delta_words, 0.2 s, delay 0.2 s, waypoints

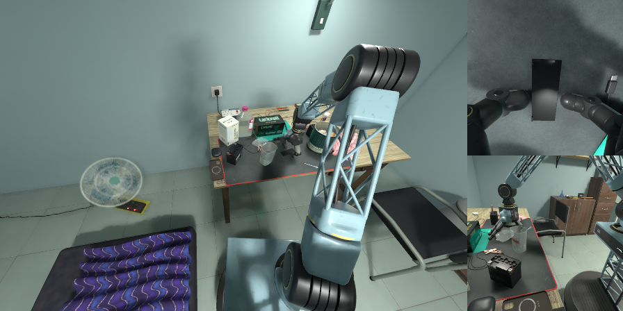R 358 739 701, 0 100 3, -38 -3 92, 39, tips 0 -32 158, 30 123 158, 0 30 160, -30 122 159. Base. Head 2 48. Camera 1498, 0 74 67, 100 0 0

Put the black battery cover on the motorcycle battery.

R down 2 open 1t500500500i500502499m500500500r500502497 B500500500 E500500
